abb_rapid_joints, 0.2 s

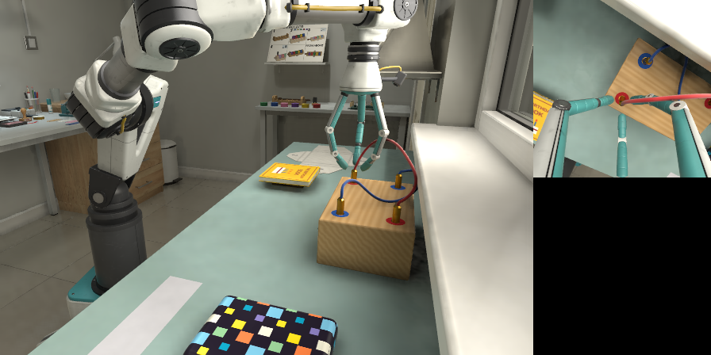R joints -34 140 60 75 -64 91 -48, 692 -234 128, 0 0 -100, -25 -97 0, 31, tips 0 -23 200, 19 11 199, -18 11 200. Torso joints 110. Base. Camera 581 -968 340, -10 94 -32, 99 10 0
MoveAbsJ [-33.8,139.8,59.5,74.8,-63.5,91.4,-47.9], vmax, fine, tool0;
g_MoveTo 31.4;
Set_thumb [0.0,-23.2,199.7];
Set_index [18.8,11.3,199.4];
Set_middle [-18.3,10.7,199.6];
Set_torso [109.8];
Set_base [0.0,0.0,0.0];

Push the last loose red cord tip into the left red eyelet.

g_MoveTo 45.5;
Set_thumb [0.0,-29.0,199.8];
Set_index [24.8,14.3,199.4];
Set_middle [-24.7,14.6,199.5];
Set_base [-0.2,-0.2,0.0];
